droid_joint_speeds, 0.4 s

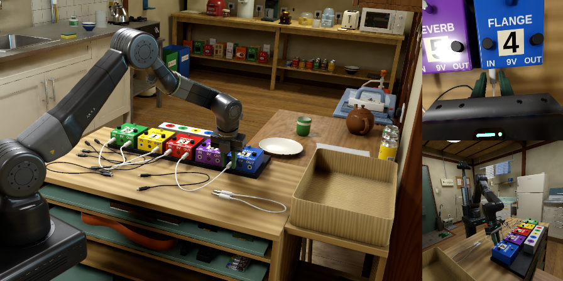R joints 13 60 55 8 52 -31, 734 -201 48, 25 6 -97, 23 -97 0, 25. Torso joints 449. Base. Camera -537 -970 720, 77 52 -37, 57 -82 5

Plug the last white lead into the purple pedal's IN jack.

[0.00, -0.03, 0.00, 0.00, 0.04, -0.02, 0.78, 0.000, -0.001, 0.000, -0.002]
